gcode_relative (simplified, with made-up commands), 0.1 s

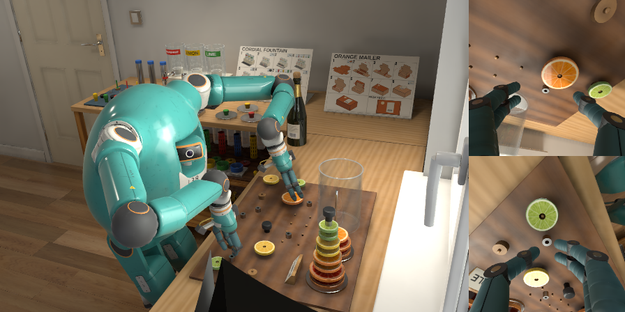R 308 -159 58, 6 17 -98, -81 59 6, 22, tips 0 -20 145, 12 19 146, -12 19 146. L 410 172 83, 33 13 -94, -39 92 -1, 83, tips 0 50 145, 12 -49 147, -12 -49 147. Base. Camera 743 -1146 880, -34 83 -44, 93 35 -6

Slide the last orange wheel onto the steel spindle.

T1 G91 G1 X0.0 Y0.0 Z0.0 A0.0 B0.0 C0.0 S21.9
T2 G91 G1 X-3.8 Y4.8 Z-4.4 A0.0 B0.0 C0.0 S82.7
